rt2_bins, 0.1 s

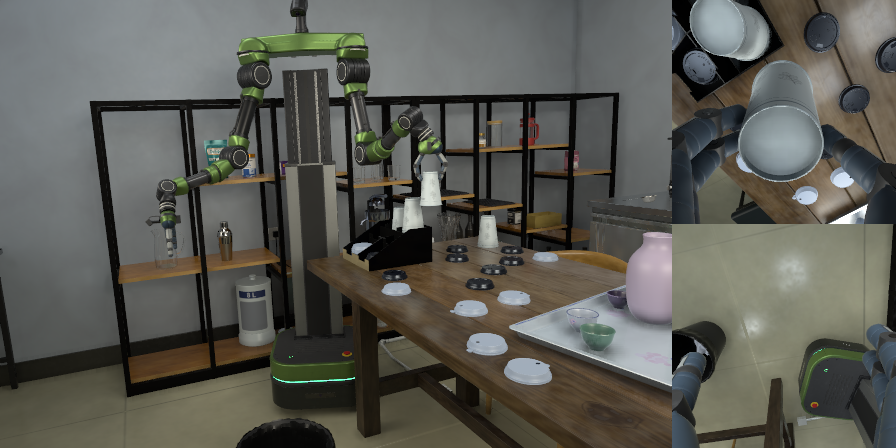R 464 -544 874, 0 0 -100, -97 -26 0, 126, tips 0 -74 145, 12 73 147, -12 73 147. L 484 480 1112, 1 1 -100, 27 96 1, 55, tips 0 35 145, 12 -38 146, -12 -37 146. Base. Camera 2404 94 1276, -99 1 -17, 2 100 -5

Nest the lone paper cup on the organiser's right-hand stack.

0 128 128 128 128 128 128 0 128 128 128 128 128 128 128 128 128 117 122 136 128 128 124 175 128 128 128 128 128 128 128 128 128 128 128 128
